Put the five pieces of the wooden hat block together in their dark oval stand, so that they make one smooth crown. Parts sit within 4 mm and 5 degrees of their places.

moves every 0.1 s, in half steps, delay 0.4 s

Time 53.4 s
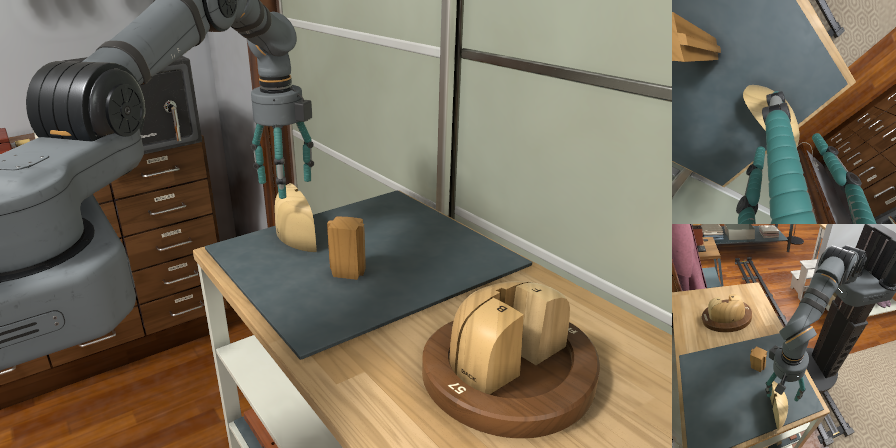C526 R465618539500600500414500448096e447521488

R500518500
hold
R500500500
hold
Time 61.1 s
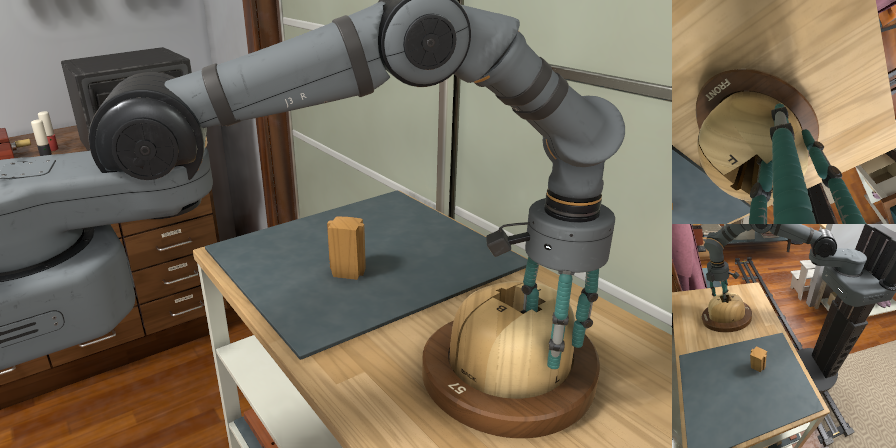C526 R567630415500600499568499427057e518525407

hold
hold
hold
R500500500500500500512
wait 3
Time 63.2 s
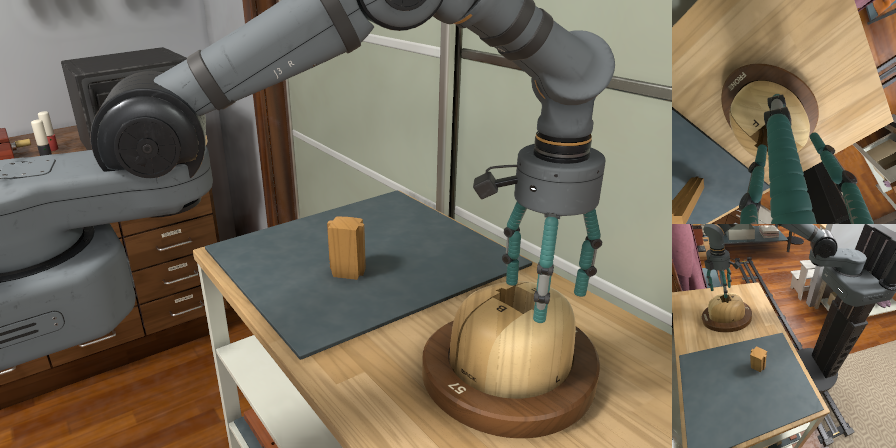C526 R562611422500600500560500420093e513511409

R422490598501514503500
R421490600501512503500
R422490598500512500500
R422488598500514500500
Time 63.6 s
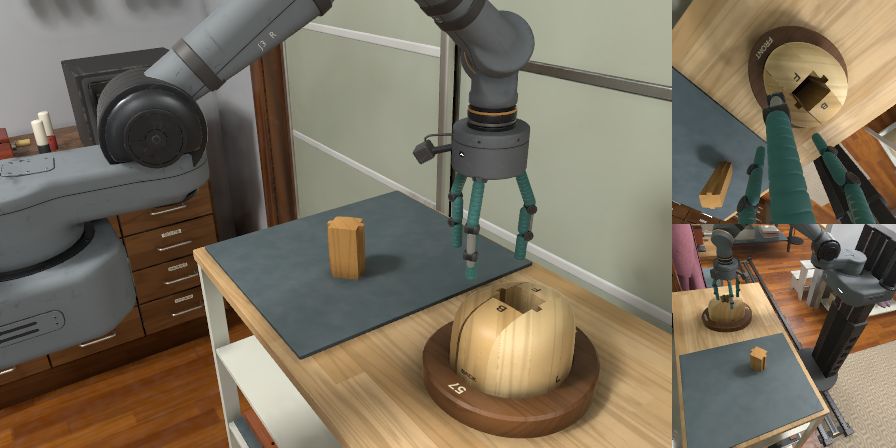C526 R545609443501600499551499414095e502501423

R424488599500514500500
R424490599499512502500
R425490597501512503500
R424492595502512501500
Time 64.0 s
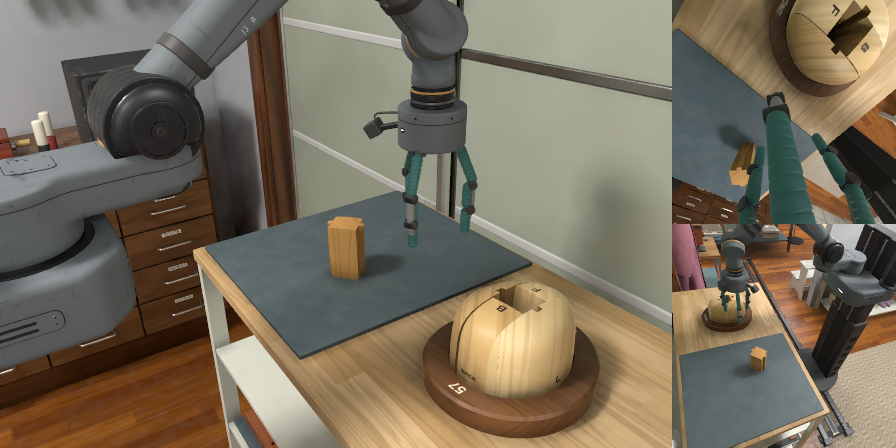C526 R528606464501600500542500409095e491497437

R432498587500512500500
R441506572500512500500
R466522544502512501500
R488532516502510501500
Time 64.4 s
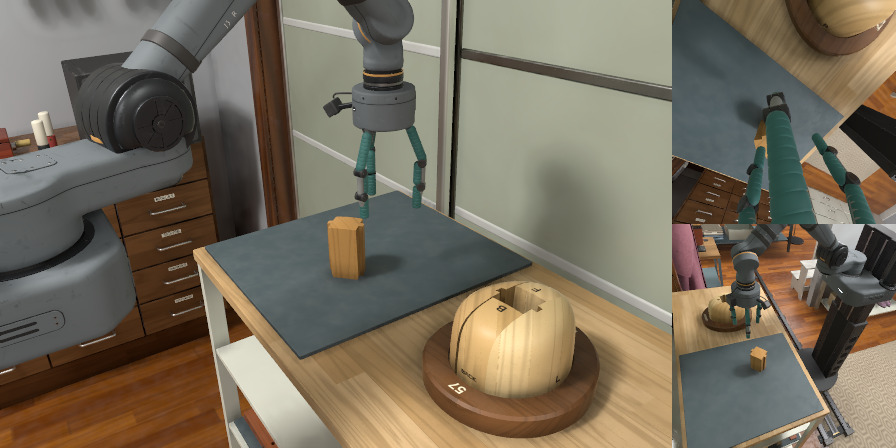C526 R512604485500600500532500405095e480496450

R502524501
hold
R500500500
hold
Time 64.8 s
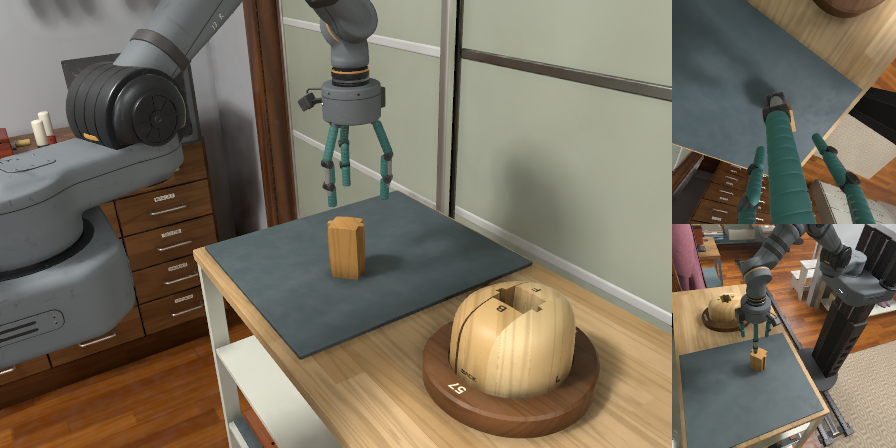C526 R501607498500600499524499403095e472498460

hold
hold
R499518502
R498536504500500500480
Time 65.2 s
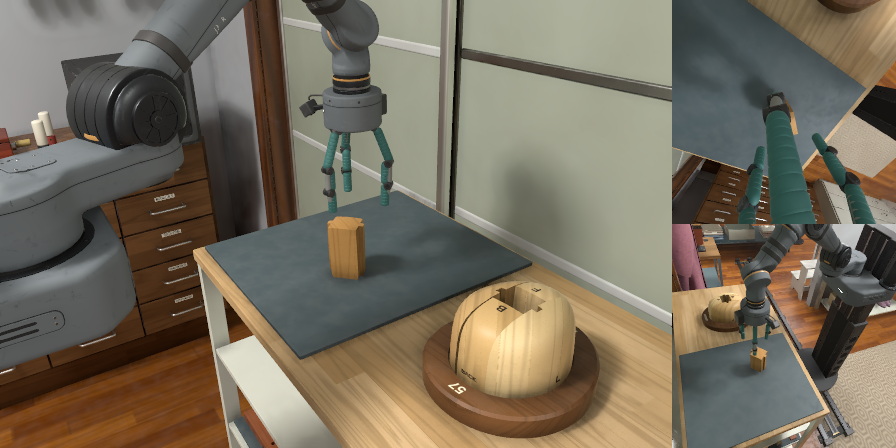C526 R502609498500600500522500403095e473500461

R497548505
R498550504
R500544500
R500532500
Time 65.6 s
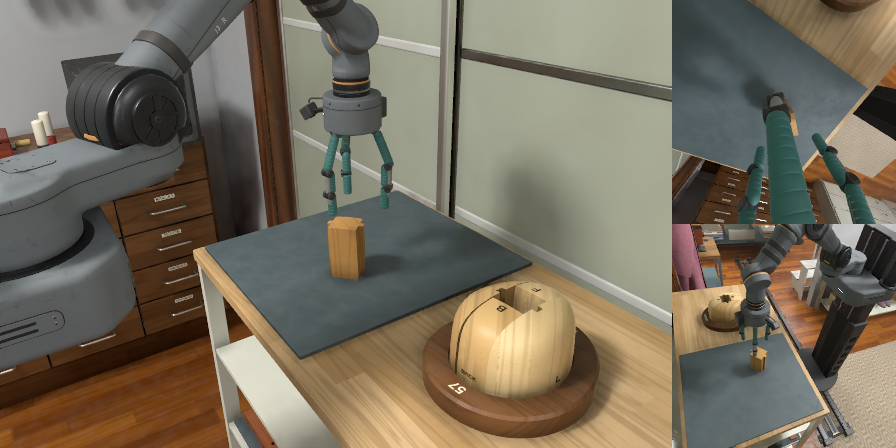C526 R501611498500600500523500403095e473500462

R500516500
hold
R500500500
hold
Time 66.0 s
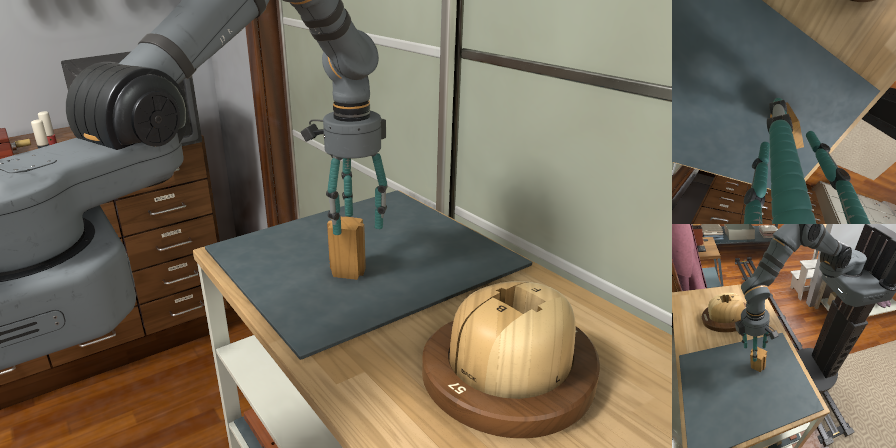C526 R501621499500600500523500403075e475506465

R500500500500500500460
R500500500500500500460
R500500500500500500460
R500500500500500500460
R500500500500500500460
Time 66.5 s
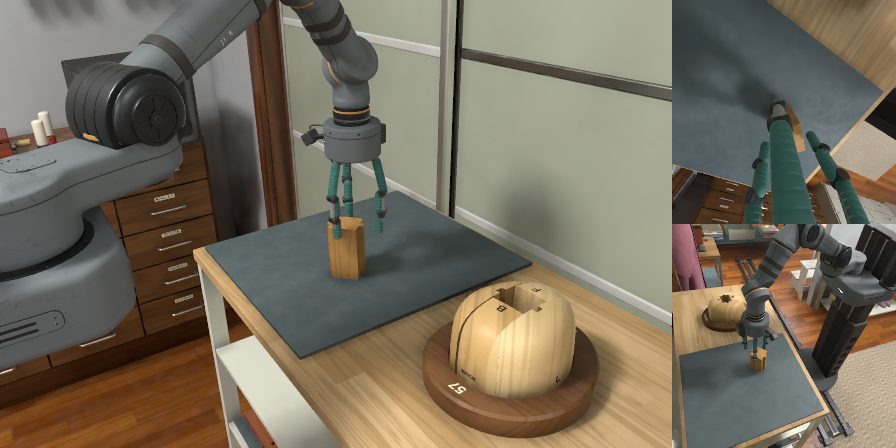C526 R501622499500600500523500403075e476508466

R500500500500500500490
R500500500500500500490
R500500500500500500490
hold
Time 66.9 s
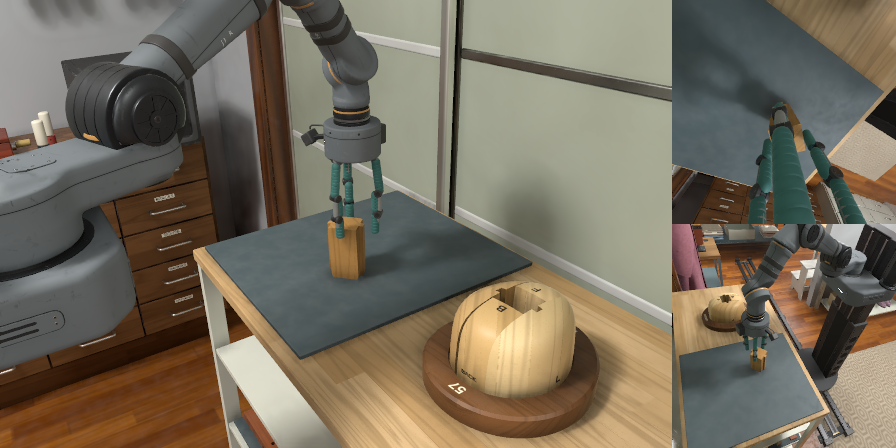C526 R501622499500600500523500403060e476508466

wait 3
R500478500500504500500
R501450498500506500500
R504422497500510500500
R509408486500514500500
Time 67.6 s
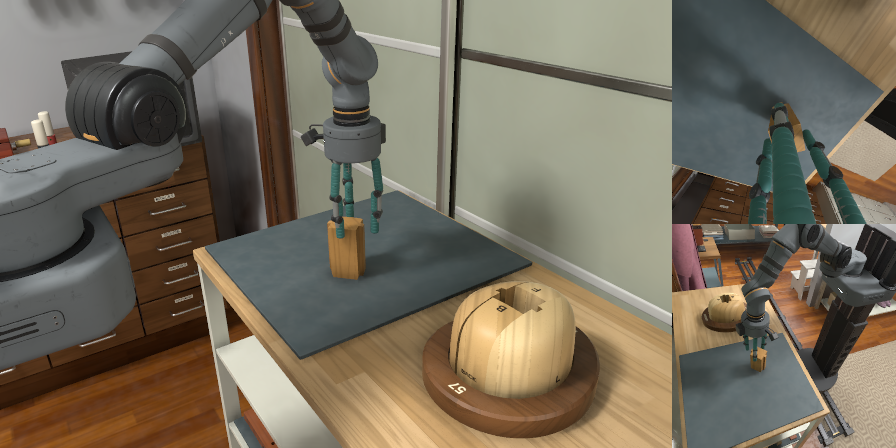C526 R501622499500600500523500403059e476508466

R530416461500516500500
R552434432499518502500
R568452413499520502500
R573464406499520502500
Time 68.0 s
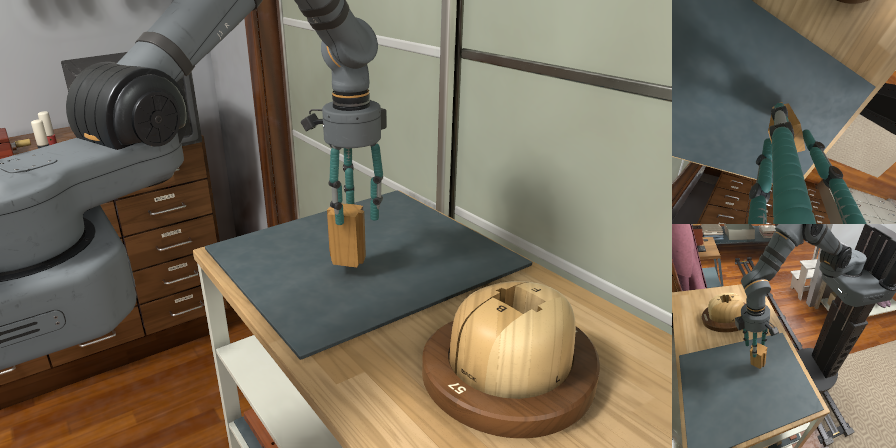C526 R502613499500600500518500402059e474502463

R572470406499518502500
R571468407500518500500
R571468407498518499500
R572468406498518499500
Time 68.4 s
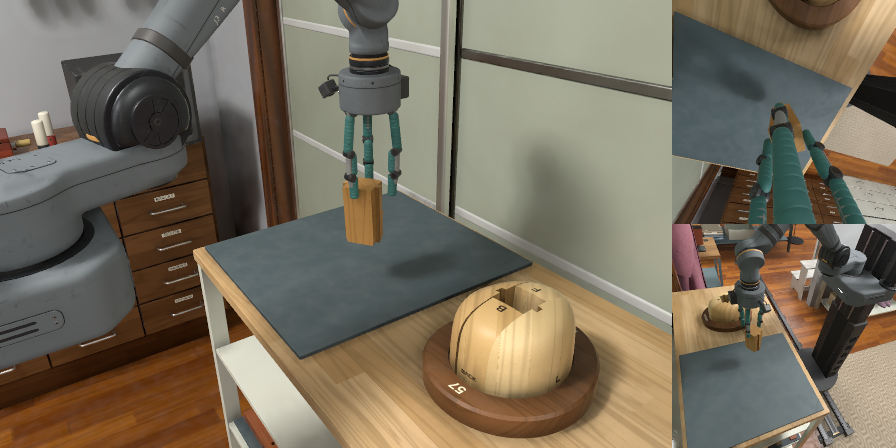C526 R511598486500600500505500400059e476493451

R573468406500518500500
R573470406500518500500
R572470406500518500500
R572470406500518500500
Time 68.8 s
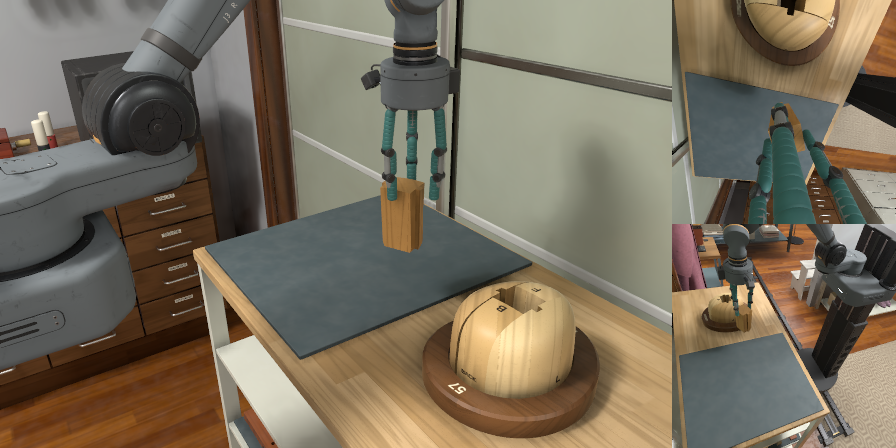C526 R527591466500600500491500400059e484490437

R572470406500518500500
R570472409499518497500
R561490423499518497500
R547510438500516500500
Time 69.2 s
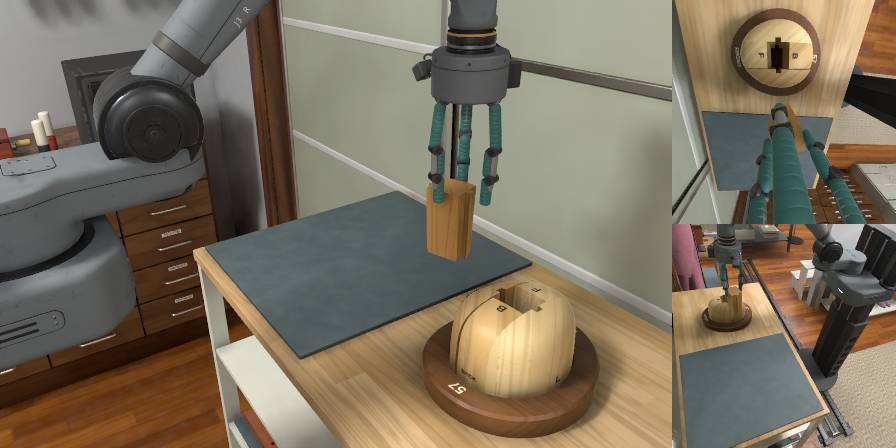C526 R542585446499600500478500402059e492491425

R527528466500514500500
R510534489499510497500
R499524502499504497500
hold
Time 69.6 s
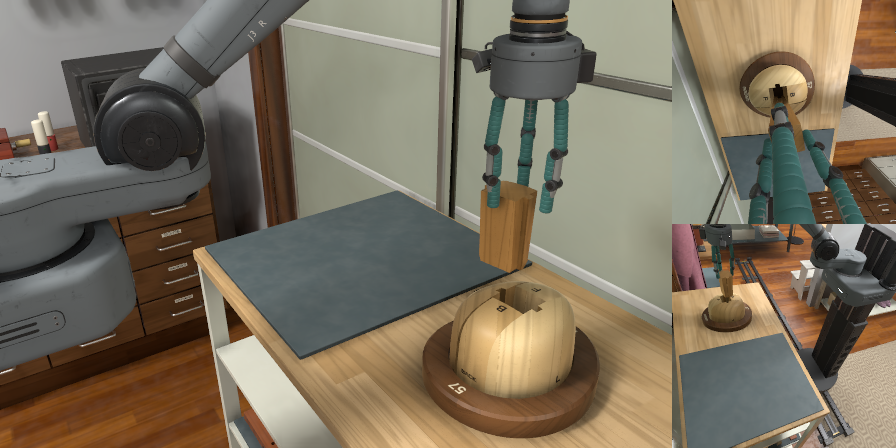C526 R557580427500600500465500406059e501496413

R500498500
hold
hold
hold
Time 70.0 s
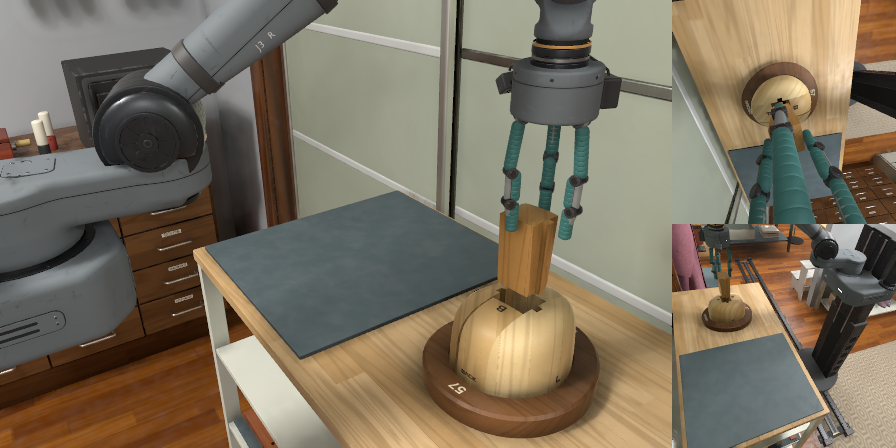C526 R560586422500600500458500409059e504499411

hold
hold
R500512500
R498522499
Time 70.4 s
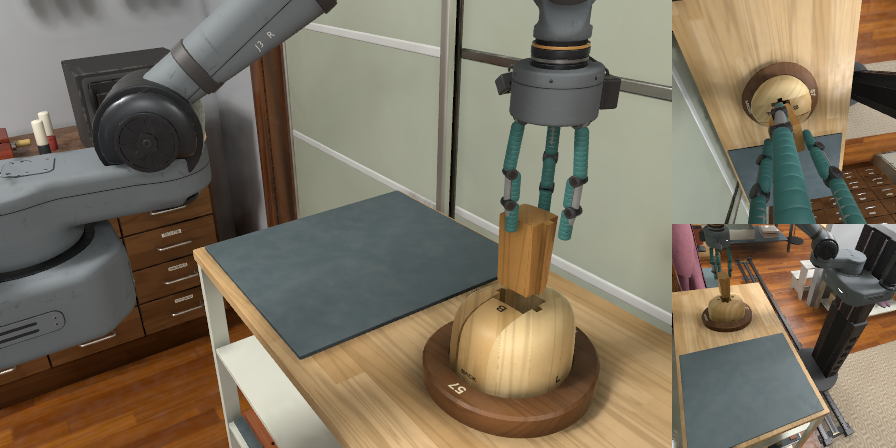C526 R561586422500600500458500409059e504499411

R497526501
R497522501502500501500
R500520500
R501516498
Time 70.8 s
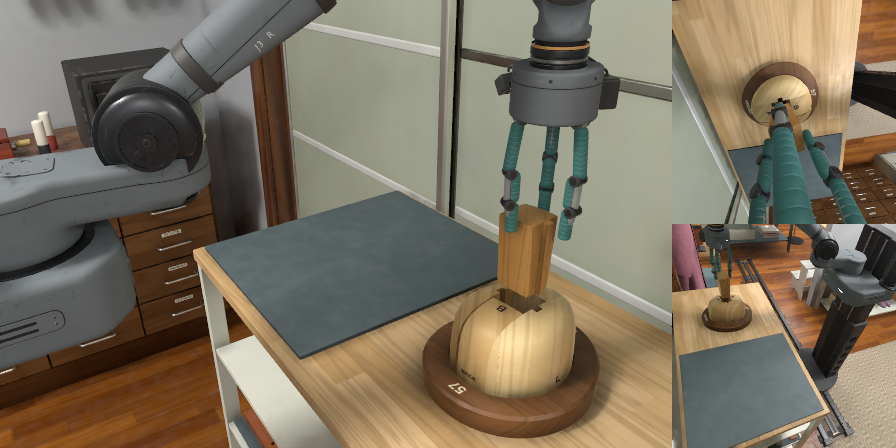C526 R560587422500600500458500409059e504499411

R501510498
hold
hold
hold
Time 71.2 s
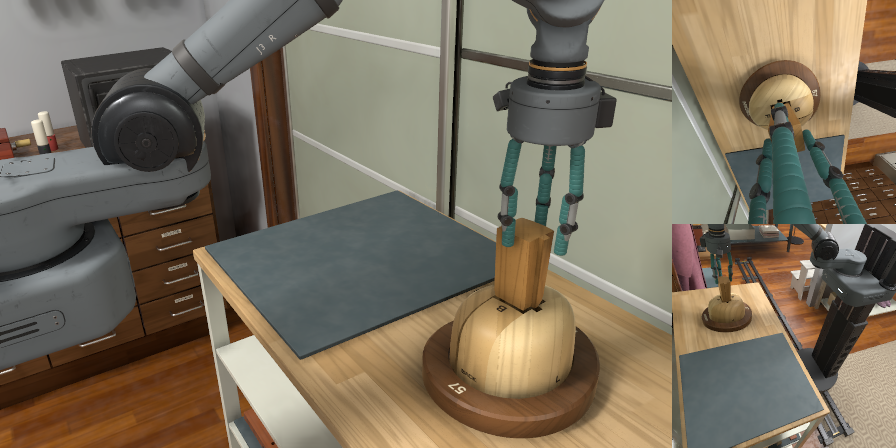C526 R560592423500600501459500409059e505501411

R500516500
R500536500
R500546500
R500544500
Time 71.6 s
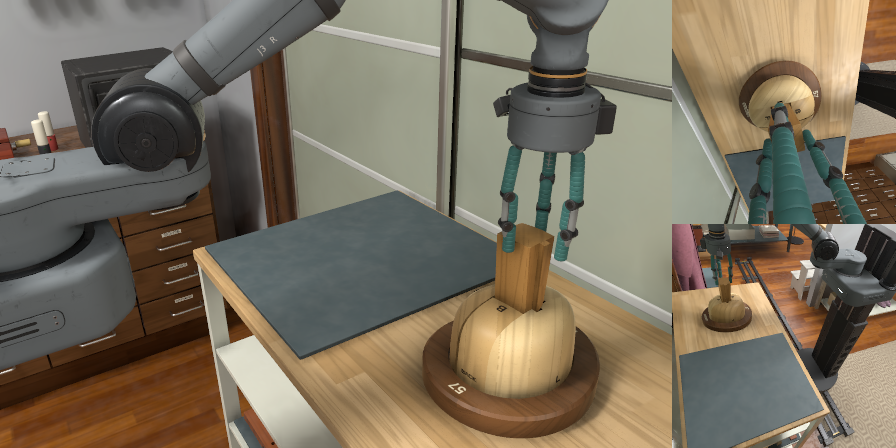C526 R560593422500600501458501409059e506501411

R498544499
R498544499
R500544500
R500540500
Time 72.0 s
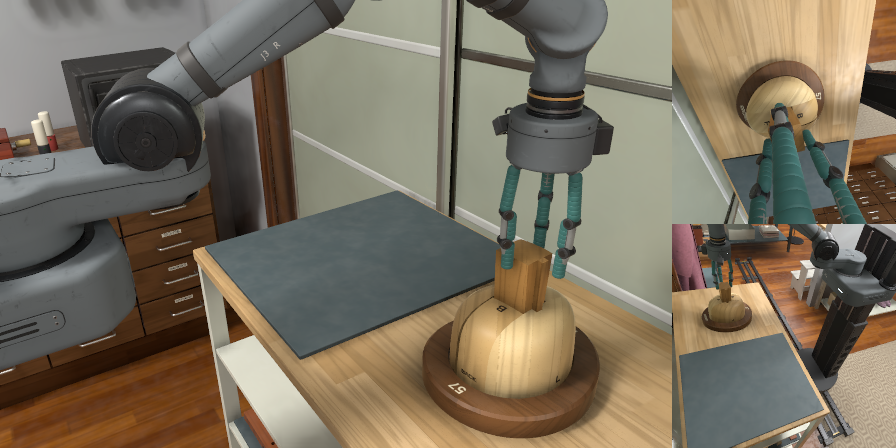C526 R560601422499600501459500409059e507504412

R500528500
R498518499
R498514499
R500514500
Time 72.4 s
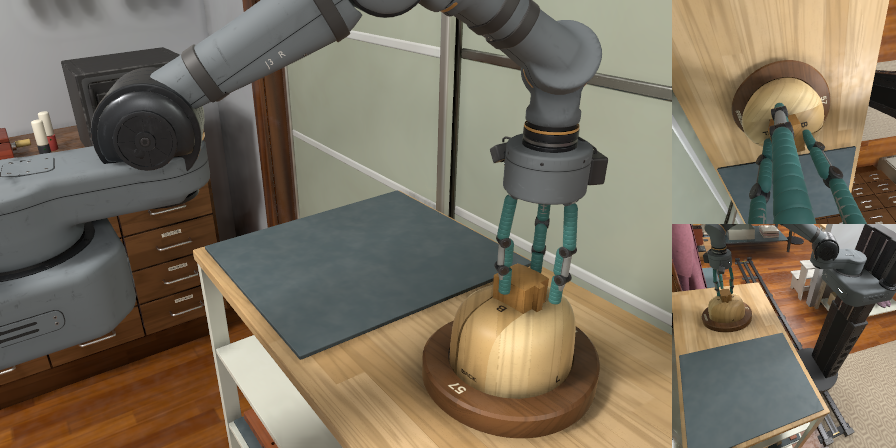C526 R560611422500600501459501409059e510508412

R500510500
hold
hold
R498502499498500499510
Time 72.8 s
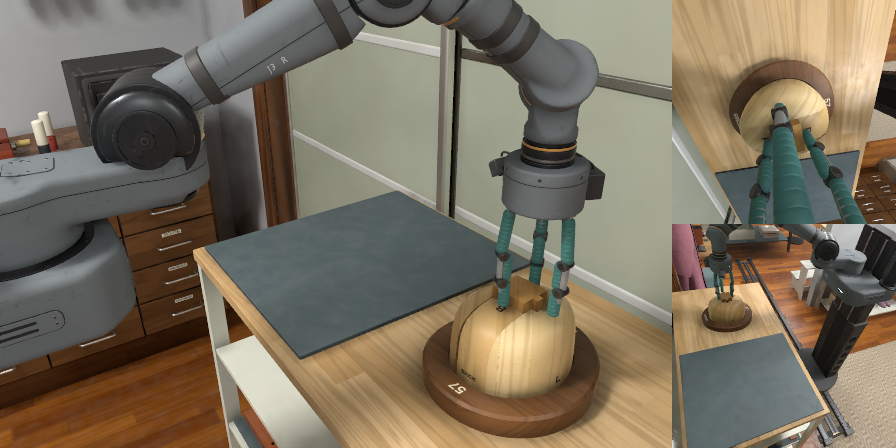C526 R560615422500600501459501409059e511511413

R500502500500500500505
hold
R500500500500500500500
R500494500
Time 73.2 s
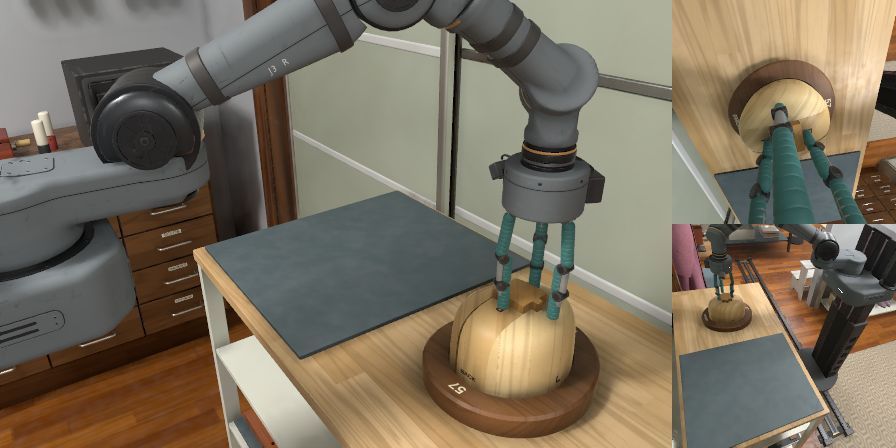C526 R560616422500600501459501409060e511511413

R500484500
R500478500
R500478500
R499484502500500500460
